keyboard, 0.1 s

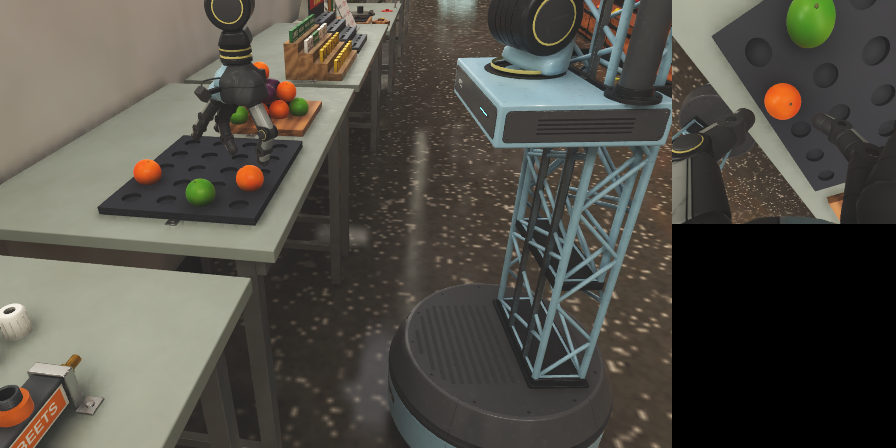R -191 395 980, 0 100 0, -77 0 64, 69, tips 0 -47 176, 30 125 157, 0 45 178, -30 124 157. Camera 1318, -1 51 86, 100 2 0

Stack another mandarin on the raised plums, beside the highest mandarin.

> x1
